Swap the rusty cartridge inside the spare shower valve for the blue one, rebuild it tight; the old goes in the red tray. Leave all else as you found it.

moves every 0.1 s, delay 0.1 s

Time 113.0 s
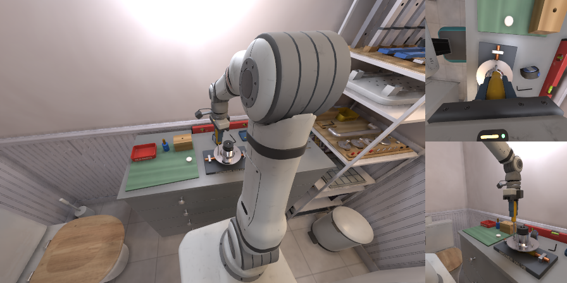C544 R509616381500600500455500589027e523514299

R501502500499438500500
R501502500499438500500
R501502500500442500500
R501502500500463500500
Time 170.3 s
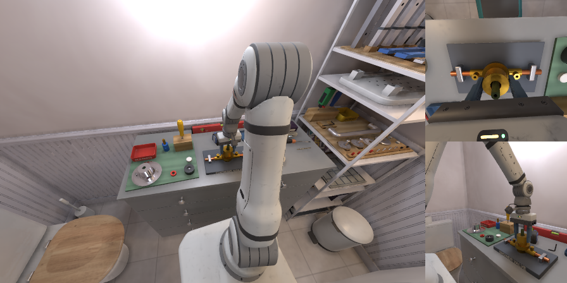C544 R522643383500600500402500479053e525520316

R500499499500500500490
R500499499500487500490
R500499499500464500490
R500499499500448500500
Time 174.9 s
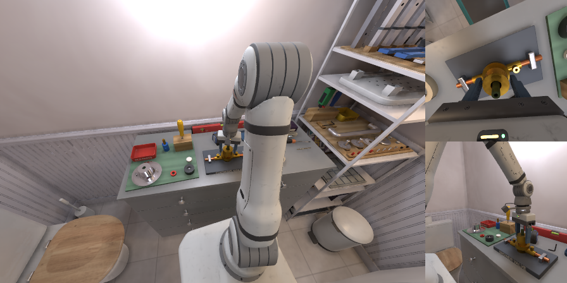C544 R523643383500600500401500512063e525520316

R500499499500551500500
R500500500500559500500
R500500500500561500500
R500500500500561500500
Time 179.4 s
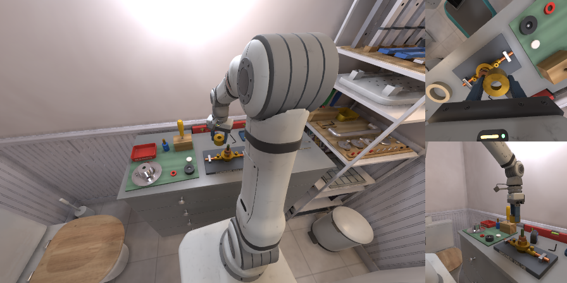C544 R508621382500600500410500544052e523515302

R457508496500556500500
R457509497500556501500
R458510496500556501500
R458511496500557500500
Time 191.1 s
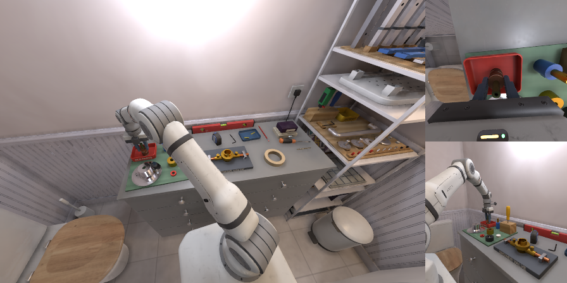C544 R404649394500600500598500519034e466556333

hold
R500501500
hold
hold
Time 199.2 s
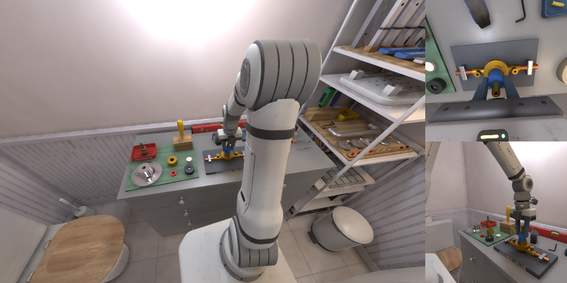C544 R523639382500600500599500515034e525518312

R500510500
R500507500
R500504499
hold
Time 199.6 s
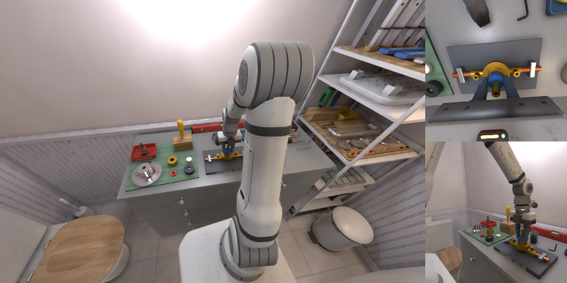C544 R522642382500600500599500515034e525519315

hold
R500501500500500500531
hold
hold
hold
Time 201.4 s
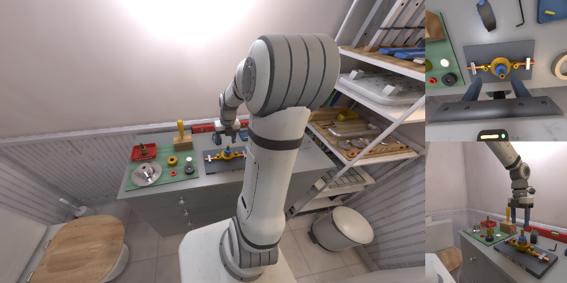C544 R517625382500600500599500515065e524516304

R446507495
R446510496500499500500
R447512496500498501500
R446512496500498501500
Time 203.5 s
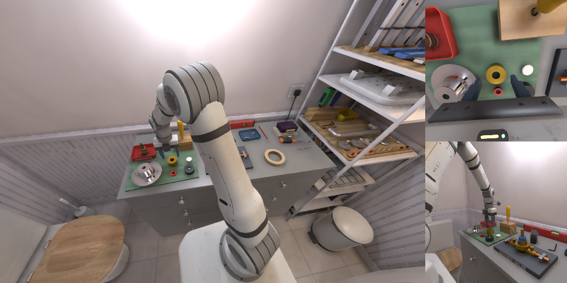C544 R446645377500600500598500519065e492529320

R500526500
R500524500
R501518499
R500511499
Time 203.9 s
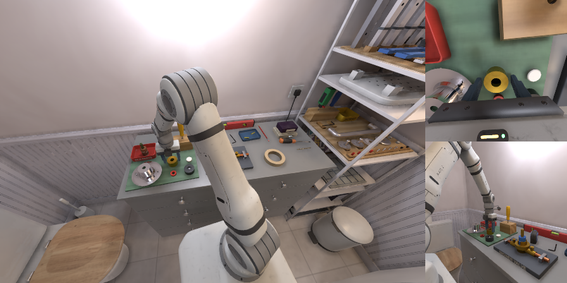C544 R447655377500600499598500519065e489532323

R500505500
hold
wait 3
R500500500500500500460
R500500500500500500460
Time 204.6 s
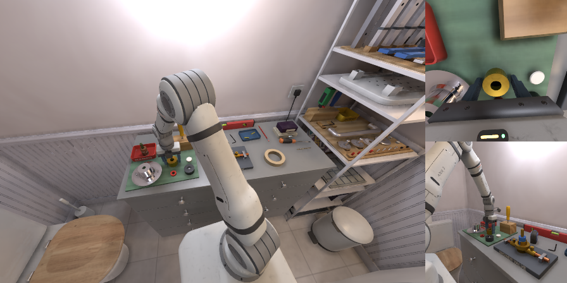C544 R447657377500600500598500519065e488533325

R500500500500500500460
R500499500500500500460
R500499500500500500490
R500499500500500500490
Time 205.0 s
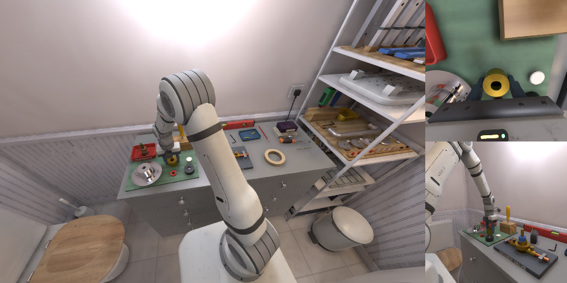C544 R447657377500600500598500519052e488533325

R500494500500499500490
R500485500
R503471500501489500500
R509458500500470500500
R519453501500456500500
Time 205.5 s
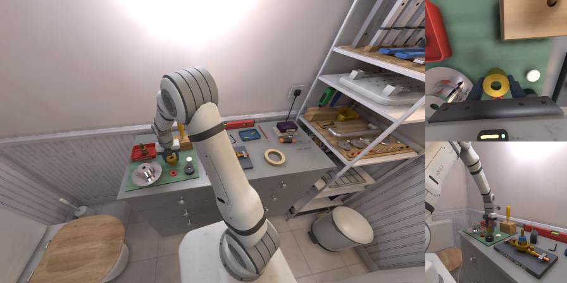C544 R447651377500600500597500525052e490531322

R530455503500450500500
R540463504500449500500
R547472504500448499500
R552480505500448499500
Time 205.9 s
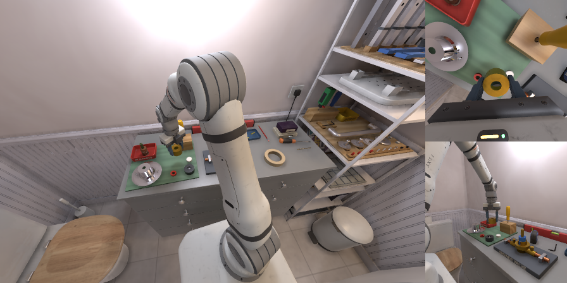C544 R458633378499600500559500581052e502522313

R554486505500448499500
R555490505500448499500
R556493505500448499500
R556494505500448499500
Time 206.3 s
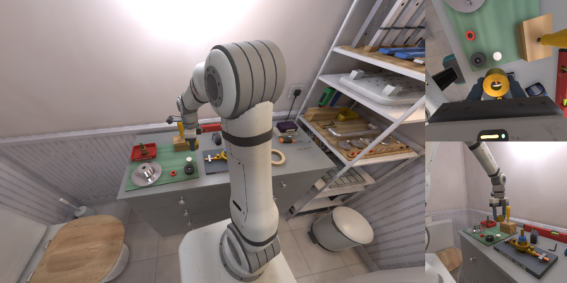C544 R480627380500600500489500599052e513518307

R556494505500448500500
R556495505500449500500
R555496505500450499500
R549499505500455499500
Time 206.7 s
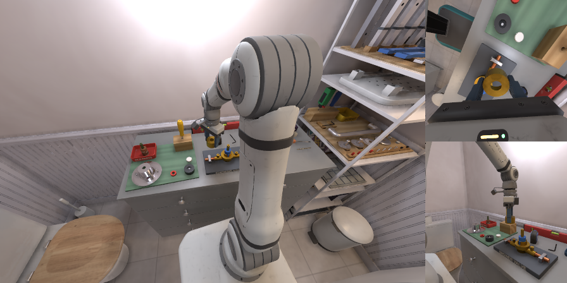C544 R504624381499600500425499566052e521516304

R539501504500463499500
R527504502500475499500
R515505501500486499500
R507504501
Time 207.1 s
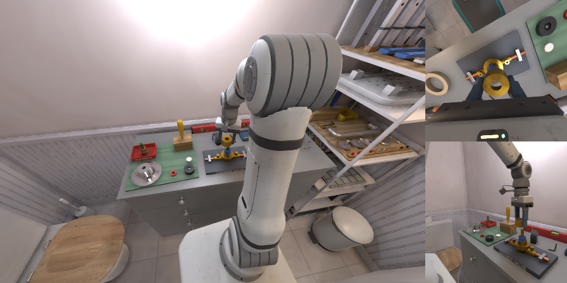C544 R521624382500600500402500518052e525516304

hold
R500500500500500500500
hold
hold
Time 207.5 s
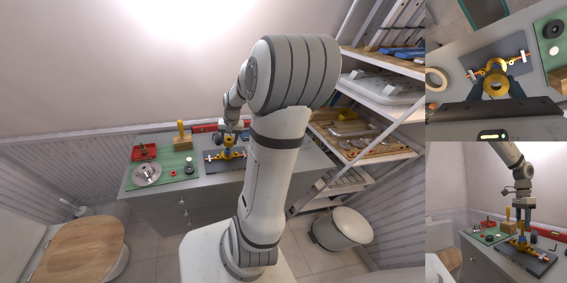C544 R523626383500600500401500514052e526516305

hold
R500505500
R500512500
R500521500
R500526500
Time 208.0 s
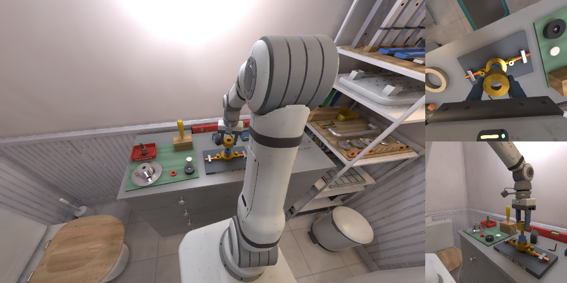C544 R523628383500600500401500513052e526516306

R500526499
R500522499
R500517499
R500513500
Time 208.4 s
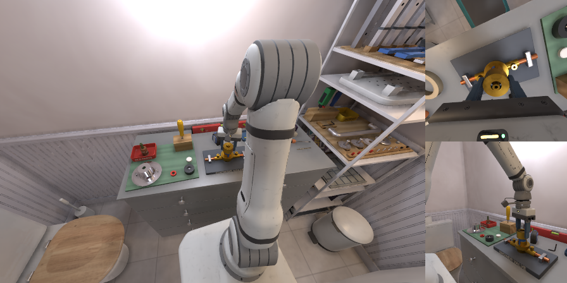C544 R523638383500600500401500514052e525518312

R500509500
R500506500
R500503500
hold
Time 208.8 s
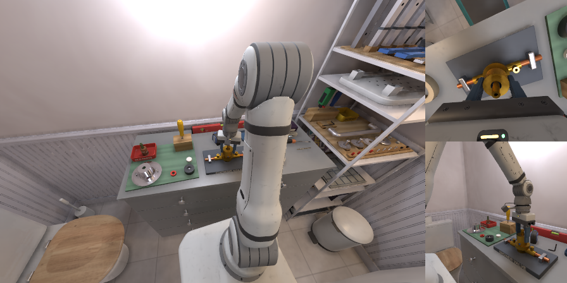C544 R523643383500600500401500514052e525520315

hold
R500501500500523500500
R500500500500547500500
R500500500500558500500
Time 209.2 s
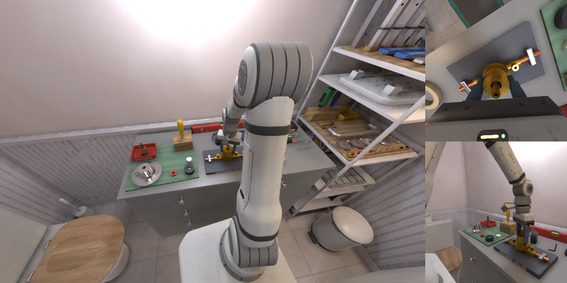C544 R523643383500600500406500534052e525520315

R500500500500559500500
R500500500500559500500
R501500500500559500500
R501500500500559500500
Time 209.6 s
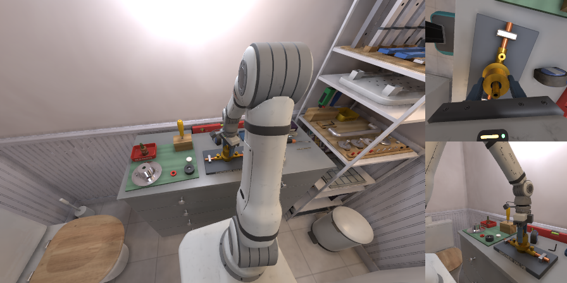C544 R522643383500600500463500593052e525520315

R501500500500559500500
R501500500500559500500
R501500500500559499500
R501500499500559499500
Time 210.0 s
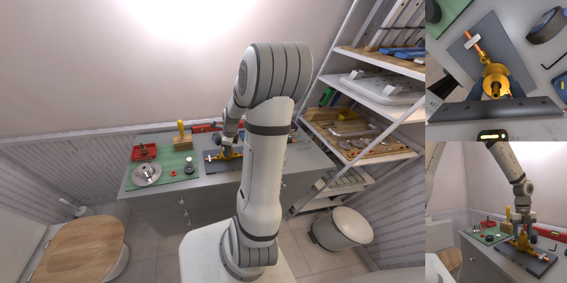C544 R523643383500600500545500589052e525520315

R501500499500559499500
R501500499500559500500
R500500499500559499500
R500500499500559499500
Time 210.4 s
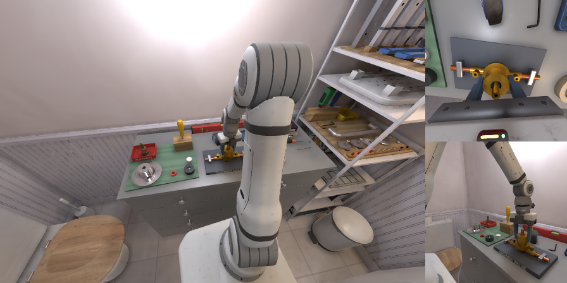C544 R523643383500600500597501525052e525520315

R500500499500559499500
R500500499500559499500
R500500499500559499500
R500500499500559499500
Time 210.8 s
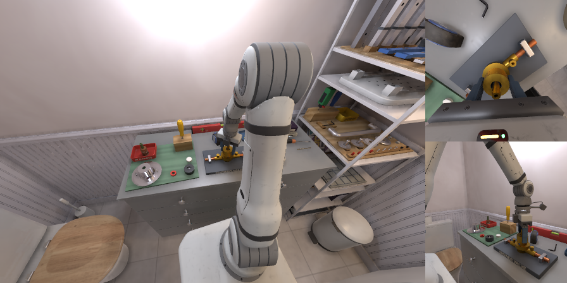C544 R522643383499600500583501444052e525520315

R500500499500558499500
R500500499500558499500
R500500499500559499500
R500500499500559500500
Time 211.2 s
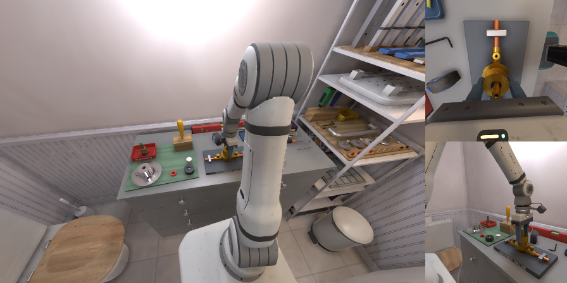C544 R523643383500600500513500401052e525520315

R500500499500559500500
R500500499500559500500
R500500500500559500500
R500500500500559500500
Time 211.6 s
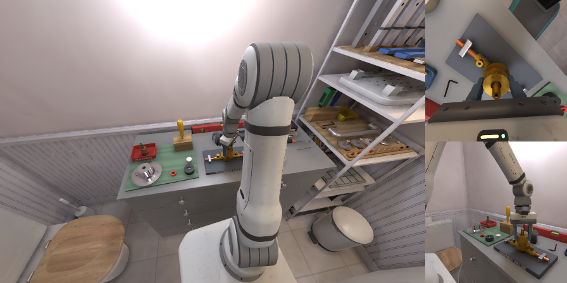C544 R523643383500600500434500425052e525520315

R500500500500555500500
R500500500500536500500
hold
hold
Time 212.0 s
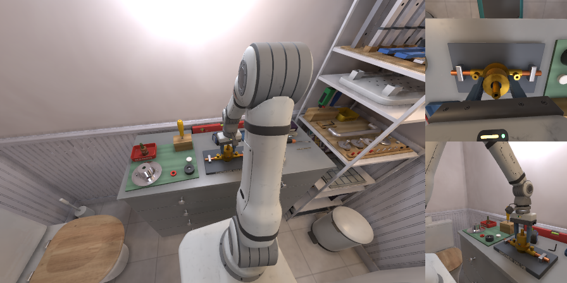C544 R523643383500600500402500478052e525520315

hold
R500500500500500500511
hold
hold
hold
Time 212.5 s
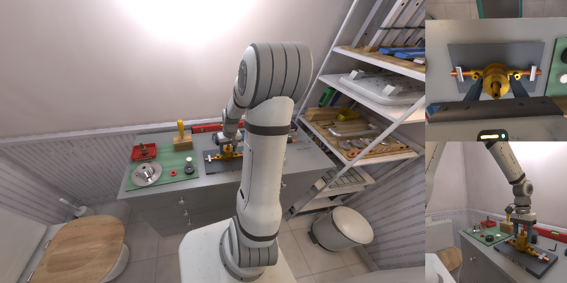C544 R523643383500600500402500478063e525520315

R500500500500487500500
R500500500500465500500
R499500500500448500500
R499499500500442500500
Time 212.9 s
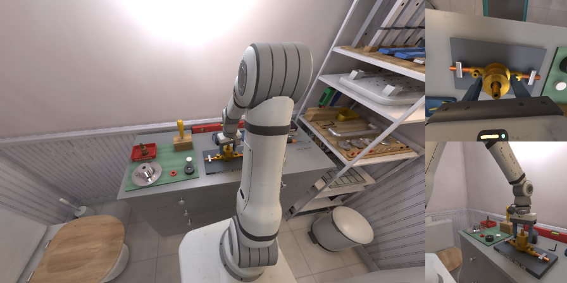C544 R523643383500600500410500457063e525520316

R500499500500441500500
R501500500499441500500
R500500500499441500500
R500500500500441500500
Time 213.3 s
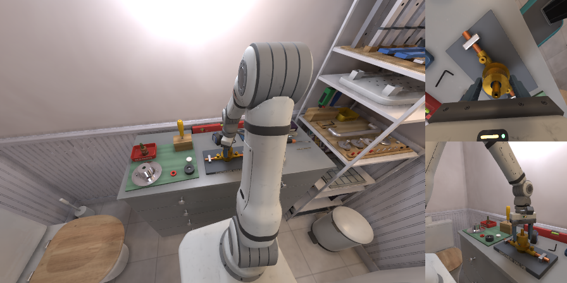C544 R522643383500600500472500404063e525520316

R500500500500442500500
R500500499500442500500
R500500500500441500500
R500499500500441500500
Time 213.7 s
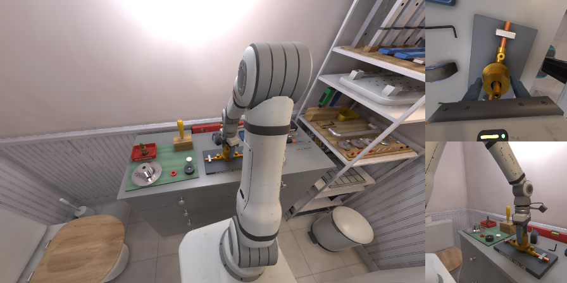C544 R522643383500600500553500415063e525520316

R500499500499441500500
R500500500499441500500
R500501500500441500500
R500500500500441500500
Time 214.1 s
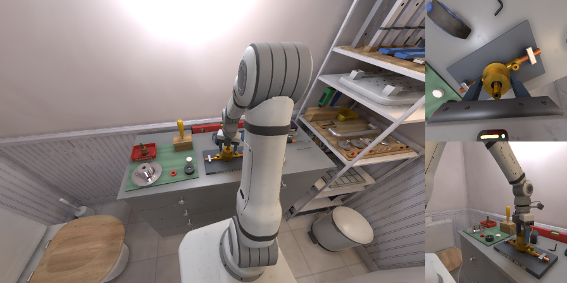C544 R522643383500600500599500483063e525520316

R500499500500441500500
R500500500500441500500
R500500500500441500500
R500500499500442500500
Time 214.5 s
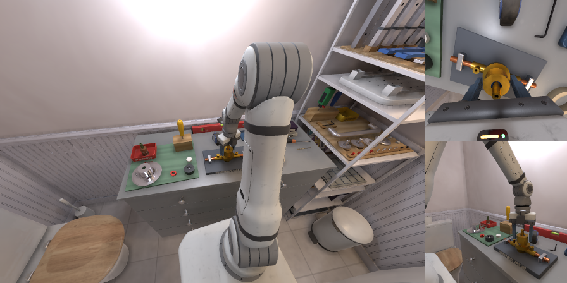C544 R522643383500600500578500563063e525520315

R500500500500442500500
R500500500500441500500
R500499500500441500500
R500499500500441500500
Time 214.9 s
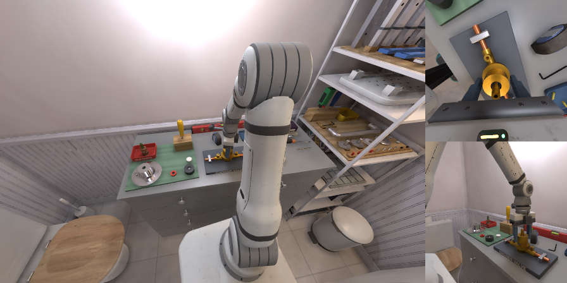C544 R522643383500600500504500600063e525520316

R500500500500441500500
R500500500500441500500
R500500500500441500500
R500500500500441500500
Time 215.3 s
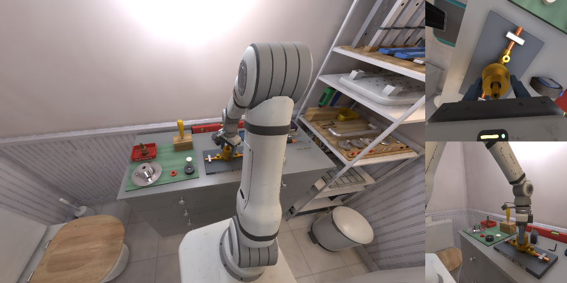C544 R522643383500600500428500569063e525520316

R500500500500454500500
R500500500500477500500
R500499500500493500500
hold
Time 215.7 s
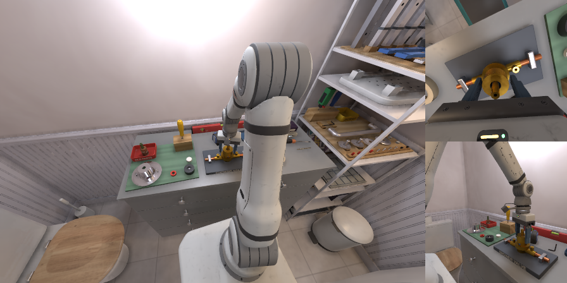C544 R522643383500600500401500514063e525520316

hold
R500500500500501500460
R500500500500501500460
R500500500500500500460
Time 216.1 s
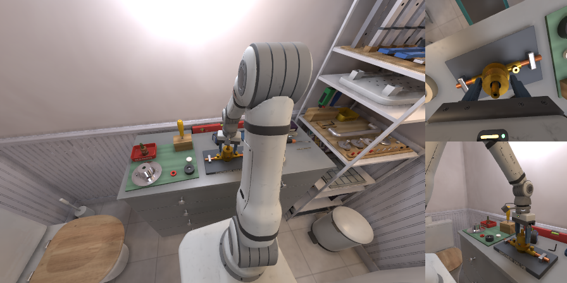C544 R522643383500600500401500513063e525520316

R500500500500500500460
R500500500500500500460
R499500500500500500490
R499500500500513500490
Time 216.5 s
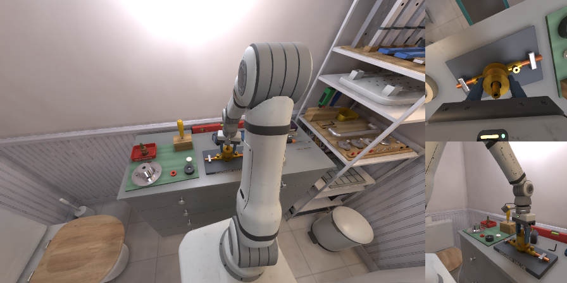C544 R523643383500600500401500513053e525520316

R499500500500535500490
R499500500500552500500
R499500500500559500500
R499500500500560500500
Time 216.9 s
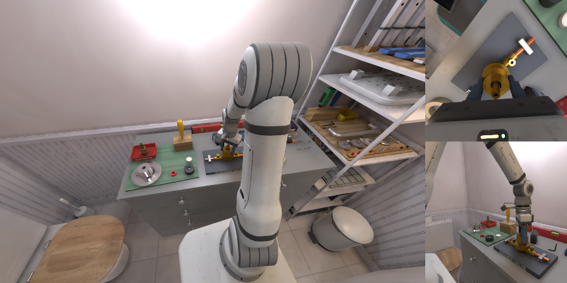C544 R522643383500600500421500561053e525520316

R499500500500559500500
R499500500500559499500
R499500500500560499500
R499500500500560500500
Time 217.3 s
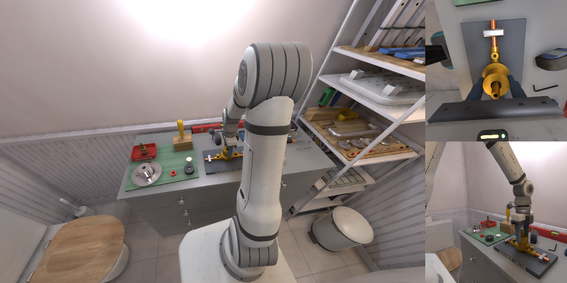C544 R522643383500600500493500600053e525520316

R499500500500560500500
R499500500500560500500
R499500500500559500500
R499500500500559499500
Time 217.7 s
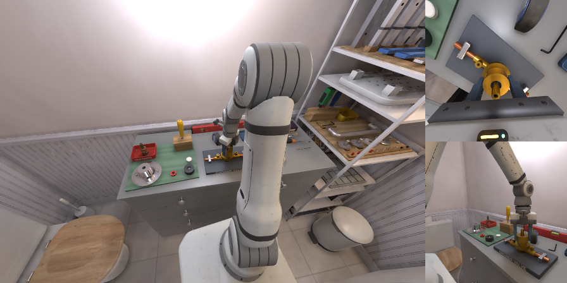C544 R522643383500600500571500571053e525520316

R499500500500559499500
R499500500500560499500
R499500500500560499500
R499500500500559499500
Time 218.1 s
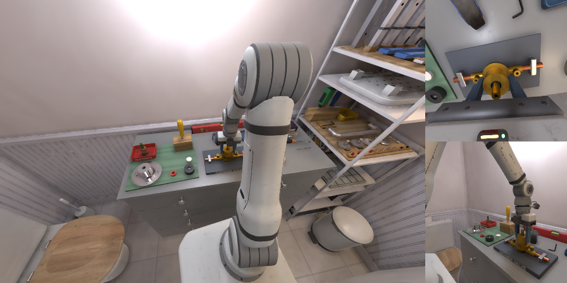C544 R522643383500600500600500494053e525520316

R500500500500559499500
R500500500500559499500
R500500500500560499500
R500500500500559499500
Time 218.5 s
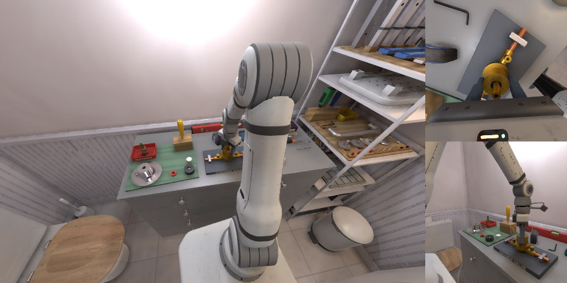C544 R522643383500600500561500421053e525520316

R500500500500559499500
R500500500500559500500
R500500500500559500500
R500500500500559500500
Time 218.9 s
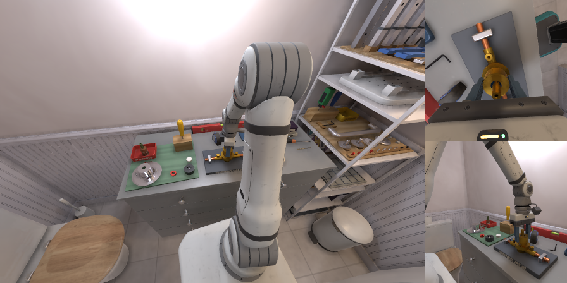C544 R522643383500600500481500402053e525520316

R500500500500559500500
R500500500500559500500
R500500500500559500500
R500500500500546500500
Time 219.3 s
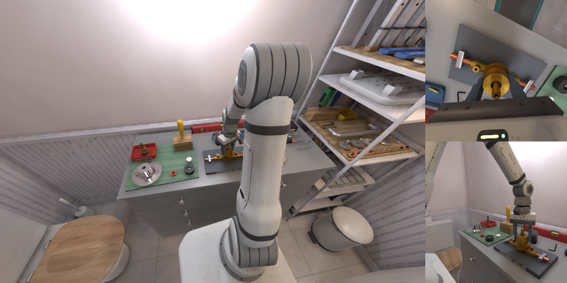C544 R522643383500600500414500449053e525520316

R499500500500524500500
hold
hold
hold
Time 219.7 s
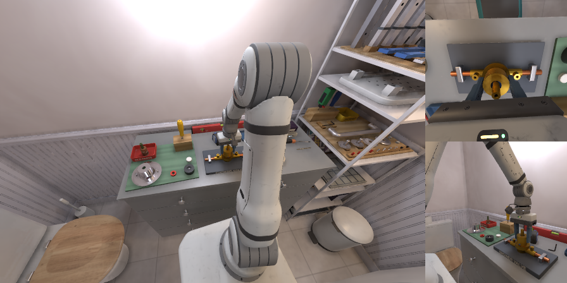C544 R522643383500600500402500479053e525520316

R499500500500500500510
hold
hold
hold
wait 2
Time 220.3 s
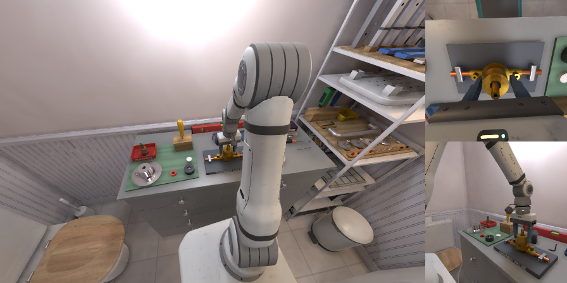C544 R522643383500600500402500479063e525520316

R501500500500487500500
R501500500500464500500
R500500499500448500500
R500500499500442500500
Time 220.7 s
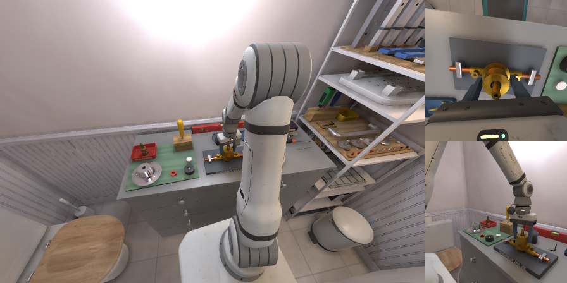C544 R522644383500600500409500457063e525520316

R500499500500441500500
R500499500500441500500
R500500500500441500500
R500500500499441500500
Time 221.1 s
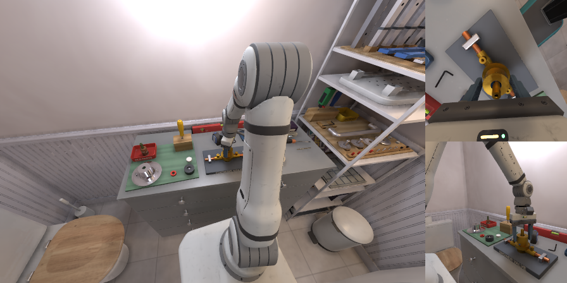C544 R522643383500600500471500404063e525520316

R500500500499441500500
R500500500500441500500
R500500500500441500500
R500500500500441500500
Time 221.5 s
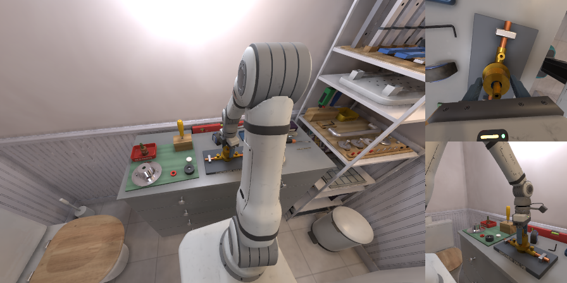C544 R522644383500600500553500415063e525520316

R500500500499442500500
R500500500500442500500
R500499500500441500500
R500499499500441500500
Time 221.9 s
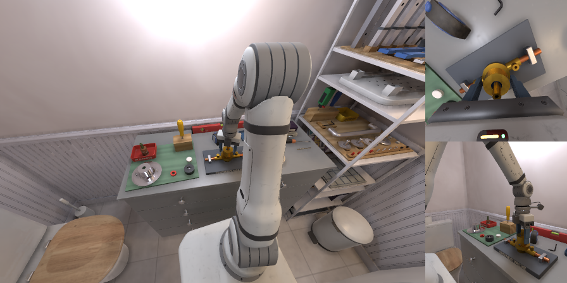C544 R522644383500600500599500483063e525520316

R500500500499441500500
R500500500499441500500
R500500500500441500500
R500500500500441500500
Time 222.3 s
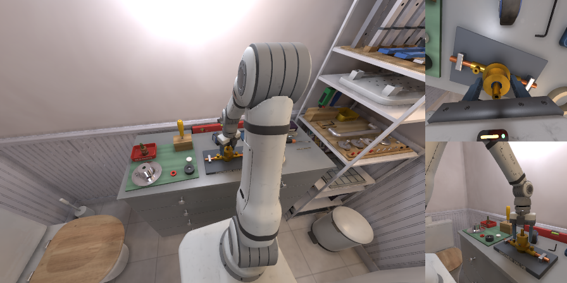C544 R522644383500600500578500563063e525520316

R500500500500441500500
R500500500500441500500
R500500500500441500500
R500499499500442500500
